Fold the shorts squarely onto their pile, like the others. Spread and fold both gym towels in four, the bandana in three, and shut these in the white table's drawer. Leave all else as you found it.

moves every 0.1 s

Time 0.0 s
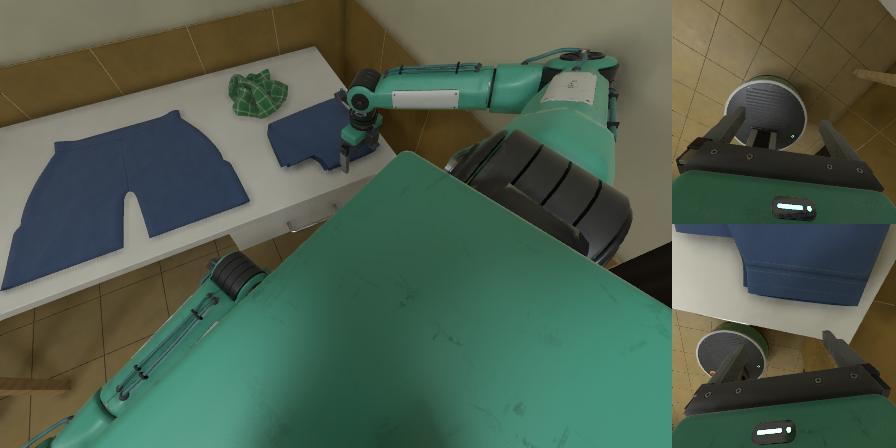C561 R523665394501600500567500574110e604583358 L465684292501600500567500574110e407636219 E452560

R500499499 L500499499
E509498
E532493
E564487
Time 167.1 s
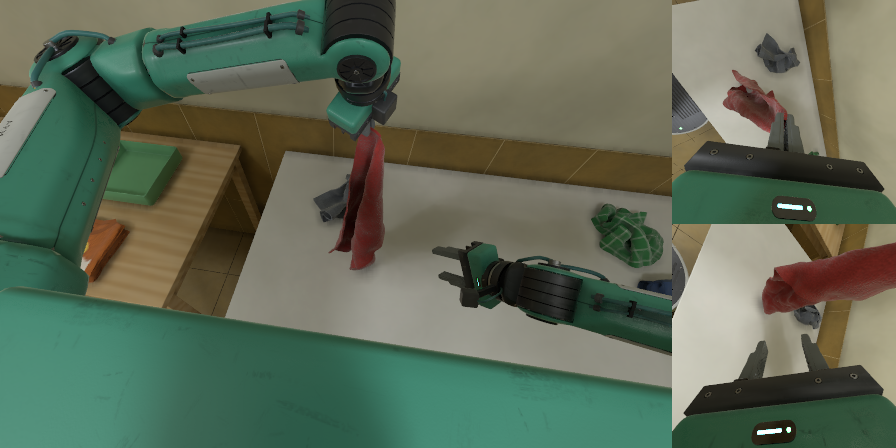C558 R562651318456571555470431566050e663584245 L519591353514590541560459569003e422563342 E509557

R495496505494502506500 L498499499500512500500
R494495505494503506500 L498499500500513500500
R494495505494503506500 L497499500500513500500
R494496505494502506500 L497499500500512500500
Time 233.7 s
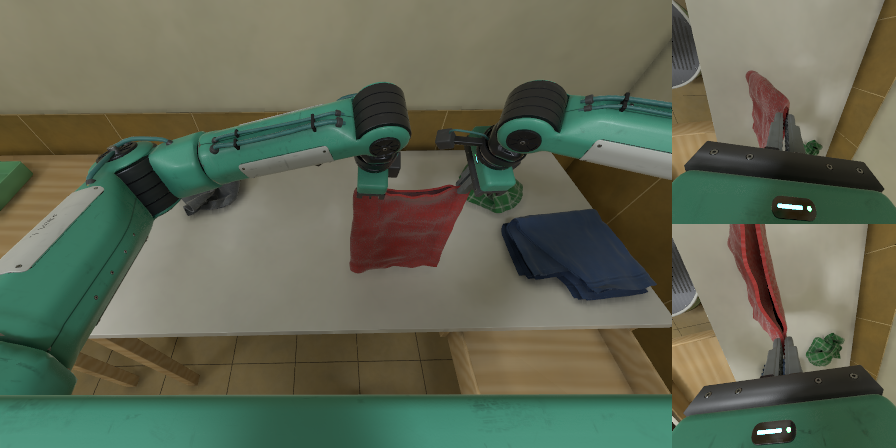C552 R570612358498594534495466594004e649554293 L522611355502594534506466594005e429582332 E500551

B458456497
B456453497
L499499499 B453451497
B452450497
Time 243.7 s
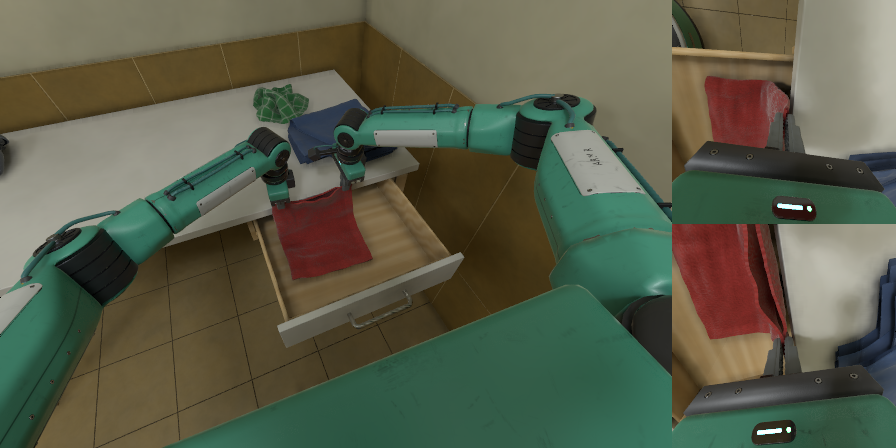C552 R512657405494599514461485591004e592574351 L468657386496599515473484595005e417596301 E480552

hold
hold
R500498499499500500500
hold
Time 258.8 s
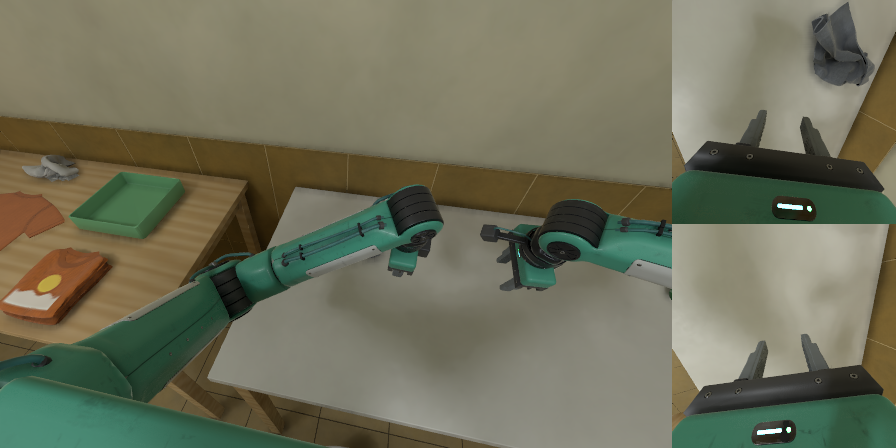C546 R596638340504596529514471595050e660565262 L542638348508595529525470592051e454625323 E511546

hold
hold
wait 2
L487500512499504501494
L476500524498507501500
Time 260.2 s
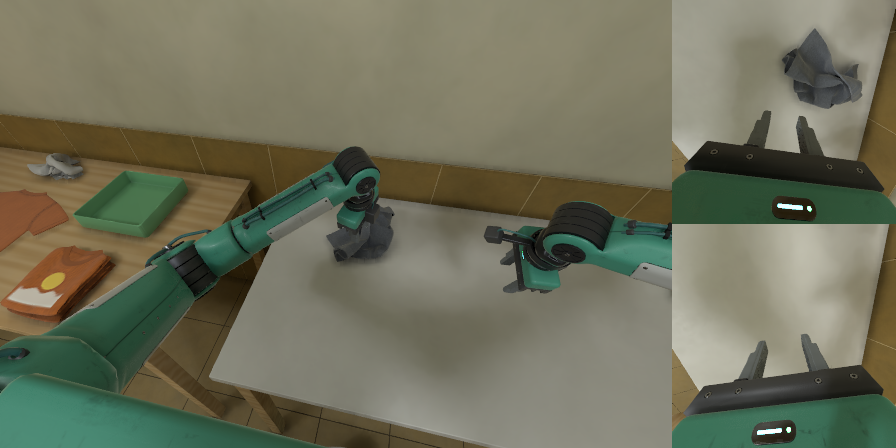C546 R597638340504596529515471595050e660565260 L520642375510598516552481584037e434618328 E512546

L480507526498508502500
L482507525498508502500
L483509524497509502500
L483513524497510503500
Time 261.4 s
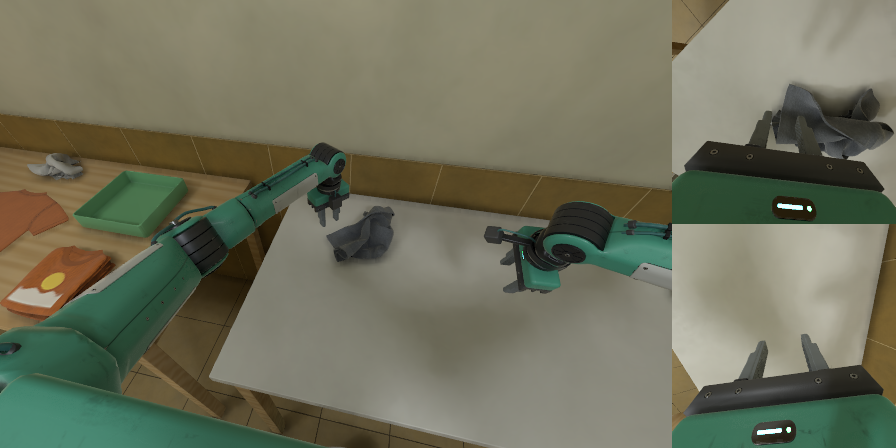C546 R597638340504596529515471595050e660565260 L501665406500600499583500555036e440608334 E512546

hold
hold
L500506502501501499500
L501513505e509498501
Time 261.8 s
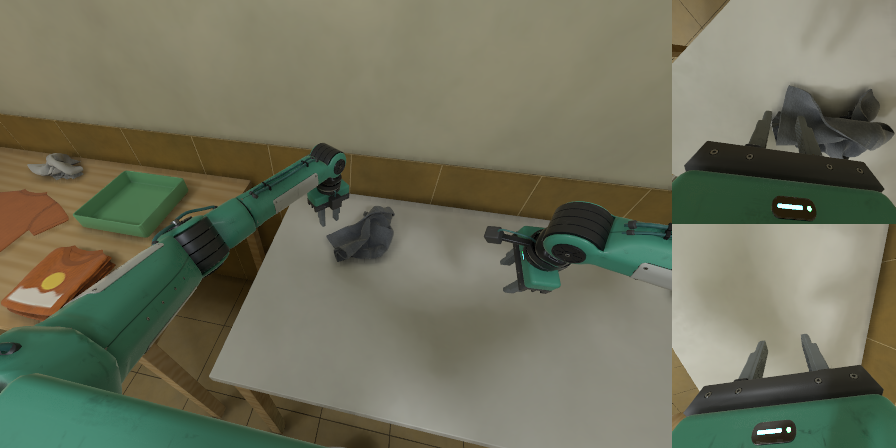C546 R597637340504596529515471595050e660565260 L501666407500600500584499554036e440608335 E512546

L502516505501501499500
L502515504501501498500
L501515503501501498500
L500515503501501498500
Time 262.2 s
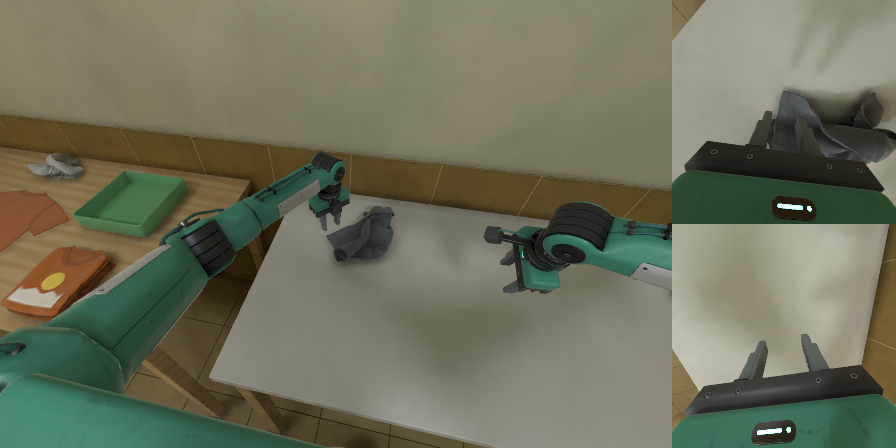C546 R597638340504596529515471595050e660565260 L502673409503600501585497553036e443609334 E512546

L500516503
L500516502501501499500
L500515501502501498500
L499515500
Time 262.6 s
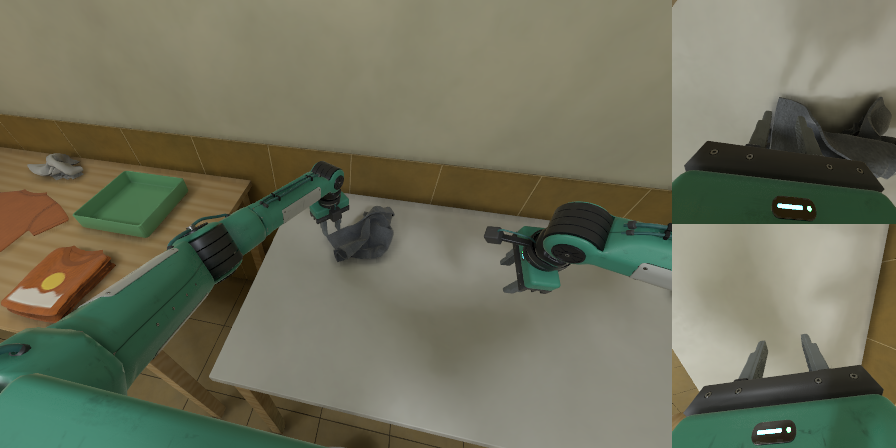C546 R597638340504596529515471595050e660565260 L502681410505600503585495552036e446611333 E512546

L499515500
L500515499500501499500
L500515499
L499515499
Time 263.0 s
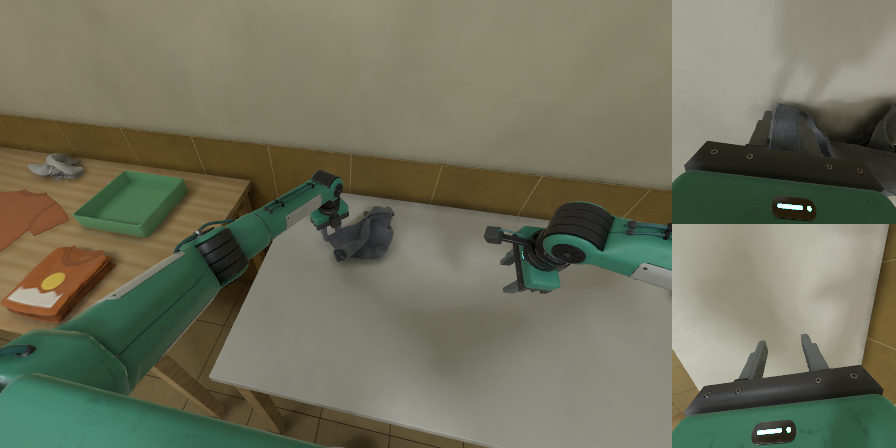C546 R597638340504596529515471595050e660565260 L502688411506600503586493551036e449613332 E512546

L499508499
L499501498
hold
hold
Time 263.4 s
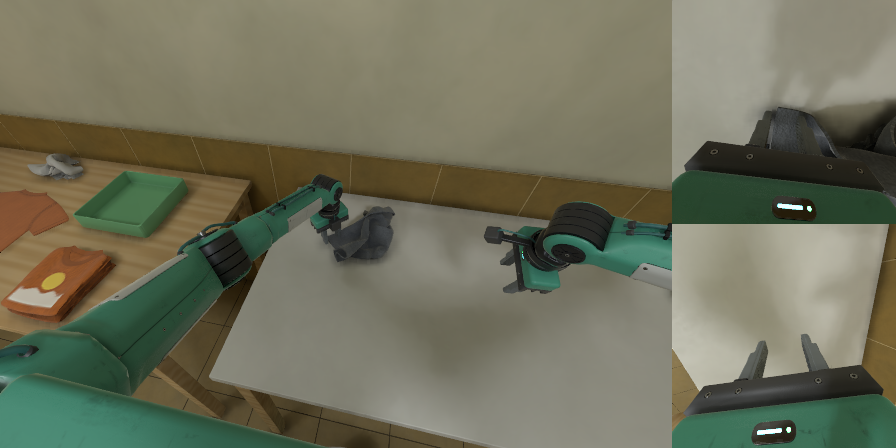C546 R597638340504596529515471595050e660565260 L502690411506600503586493551036e450613332 E512546

L499500499
L499500499501500500497
L500500499502500498496
L500499500503500495500
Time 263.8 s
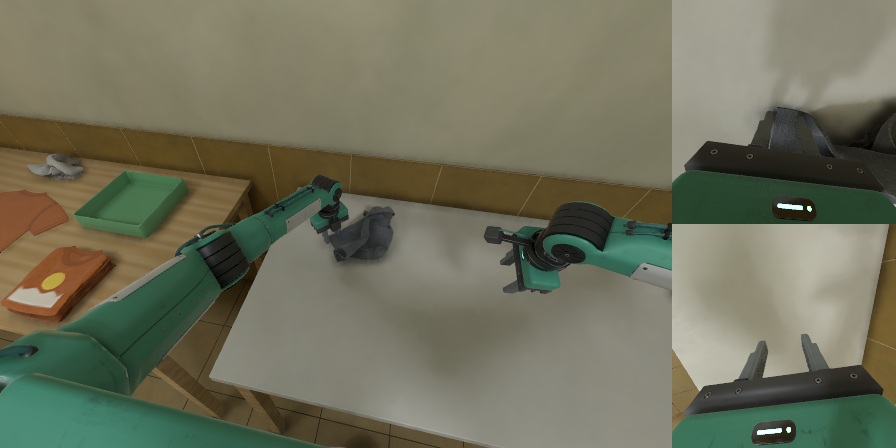C546 R597638340504596529515471595050e660565260 L503690411508600505586490551032e449614331 E512546

L501499500503500493497
L501499501504500493500
L502500501504500493497
L502500501504500493500
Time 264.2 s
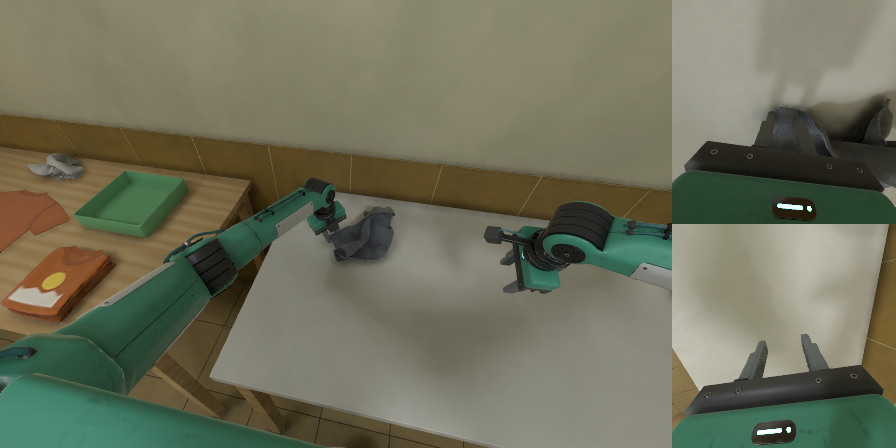C546 R597638340504596529515471595050e660565261 L504689412518598510584479550026e443617330 E512546

L502500500504500493497
L502500501505500493500
L502501501505500493497e490505496
L502501501505500492500
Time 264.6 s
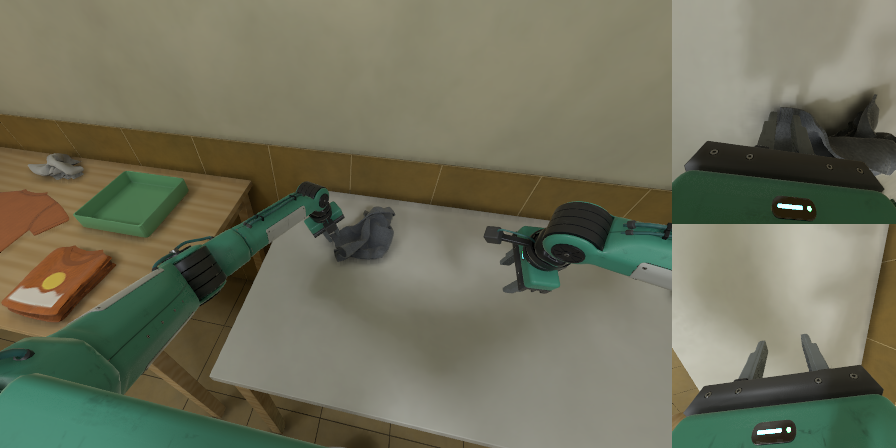C546 R597638340504596529515471595050e660565261 L504689412528595517581468549020e438620328 E512546

L502501501504500492497
L502502501504500493500
L502502501503500496497
L502502501502500498500
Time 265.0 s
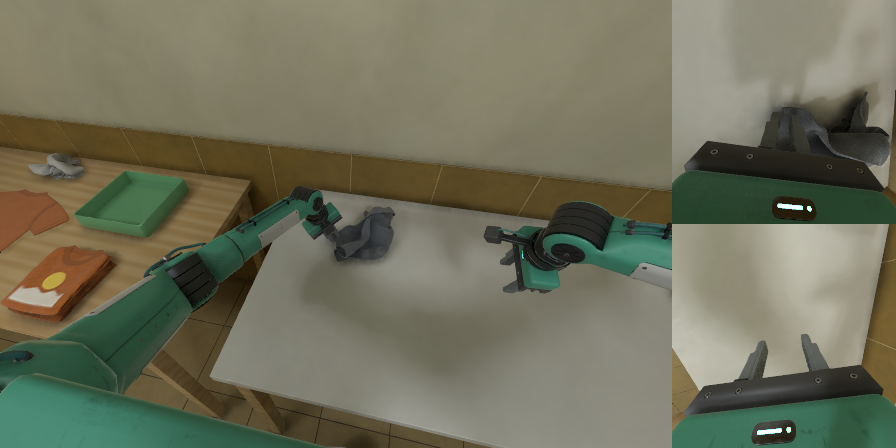C546 R597638340504596529515471595050e660565261 L505689413535592520579460547016e434622325 E512546

L502502500501500499497
L501502500
L501501500501500499497
L501501500501500499496
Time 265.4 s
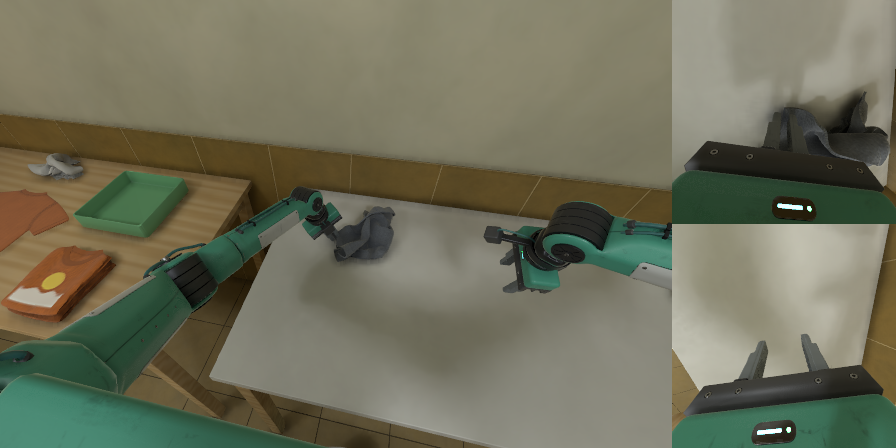C546 R597638340504596529515471595050e660565261 L505689412535591521578459547008e433623325 E512546

L500501499500500500497
hold
L500500499500500500497
hold
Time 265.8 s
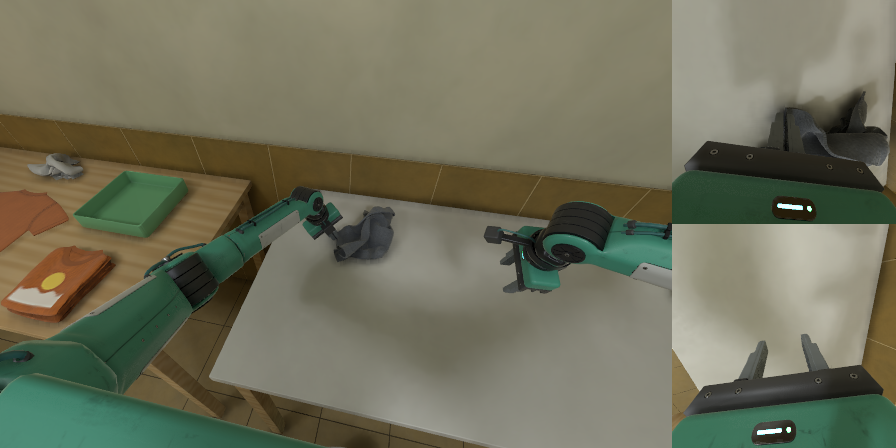C546 R597638340504596529515471595050e660565260 L505689412535591521578459547003e434623325 E512546

hold
hold
L499499498
L499496498500500500504
L500491497
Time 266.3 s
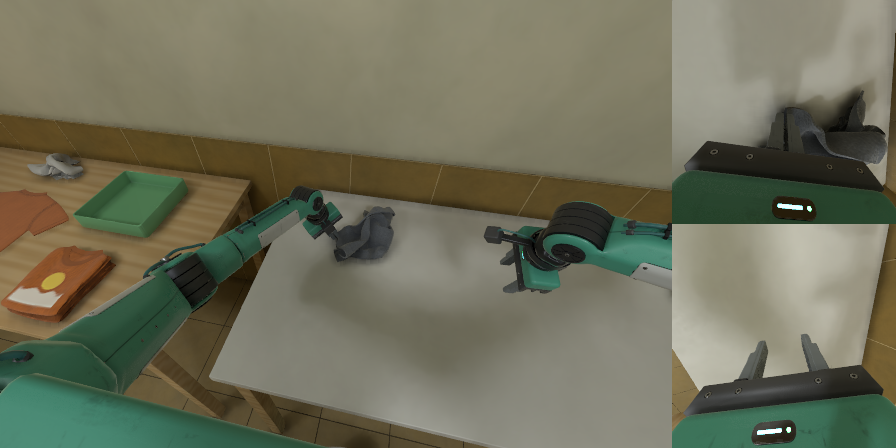C546 R597638340504596529515471595050e660565260 L505688412536591521578459547003e433623325 E512546

L501486497
L502480497
L503475496500499500500
L504471496500498500500
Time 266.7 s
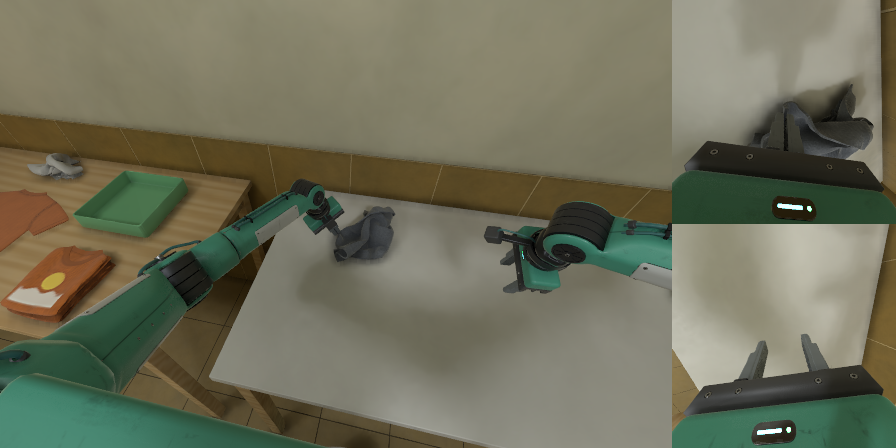C546 R597638340504596529515471595050e660565260 L507680411535591521578459547003e431621325 E512546

L505468495500497500500
L506467494500495500500
L507468492500493500500
L507469492500492500500e498492505
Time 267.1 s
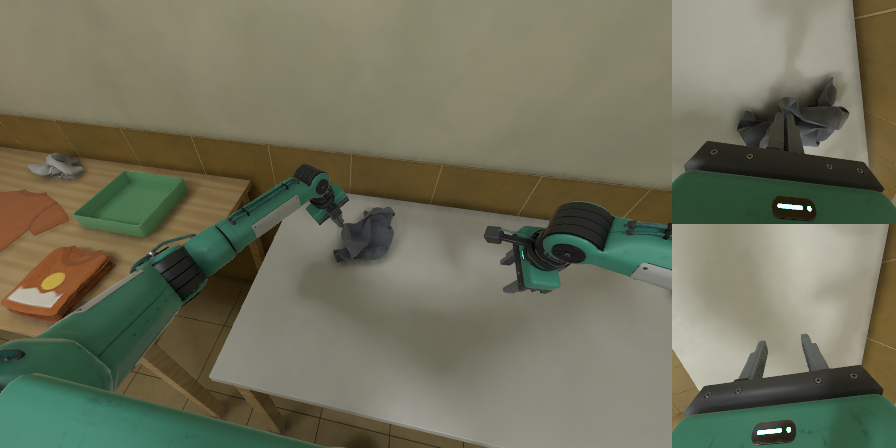C546 R597638340504596529515471595050e660565260 L510667409533591524574459553003e428619326 E512546

L507470491500492500500
L506470490499493500500
L506469490499493500500
L505469489500493500500
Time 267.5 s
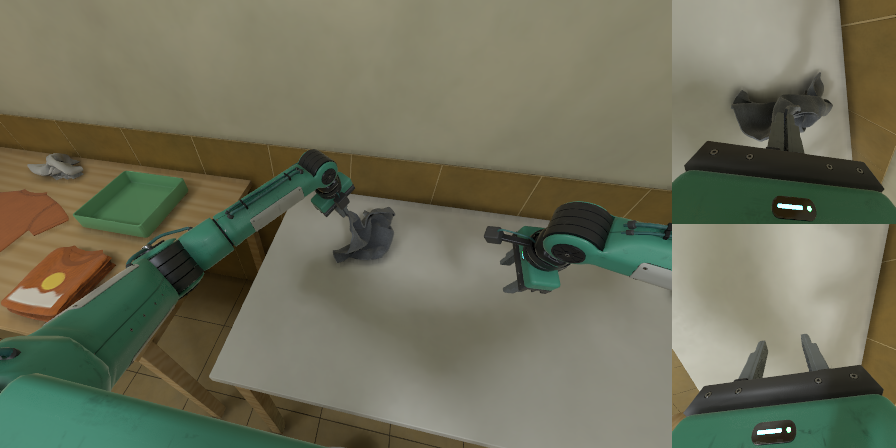C546 R597638340504596529515471595050e660565260 L513654405530592527568460561003e427616328 E512546

L504470488500492500500
L503470487500493500500
L502470487500493500500
L502471486499493500500e501492505
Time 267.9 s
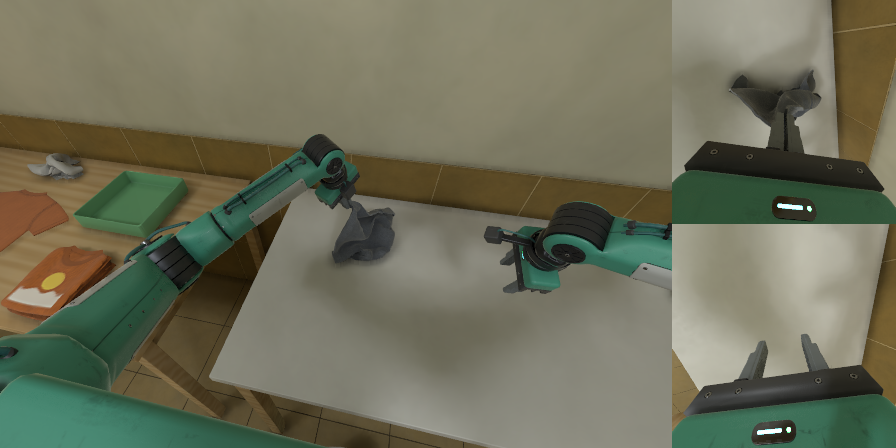C546 R597638340504596529515471595050e660565260 L514641400527591530561460568003e427614329 E512546

L503471485499493500500e502491506
L503471484500493500500
L502471484500493500500
L502471484500493500500
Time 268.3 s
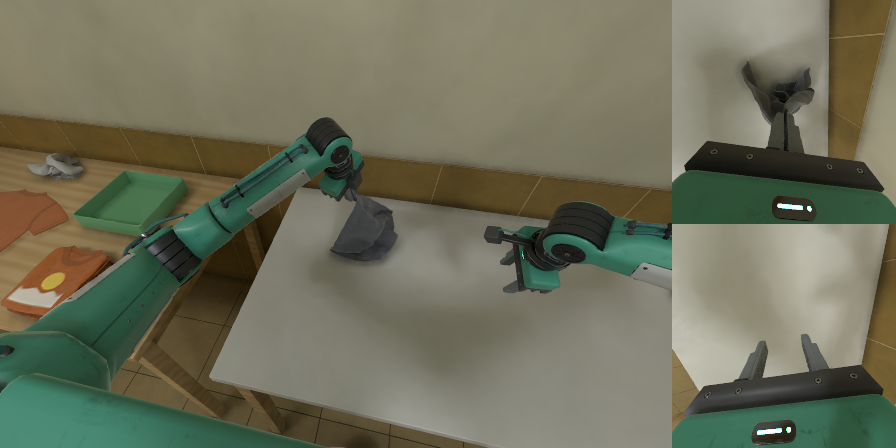C546 R597638340504596529515471595050e660565260 L516628393523592532553460575003e428611331 E512546

L502471485500493500500
L502471485499493500500
L501470485499494500500
L500471486500494500500e507488507
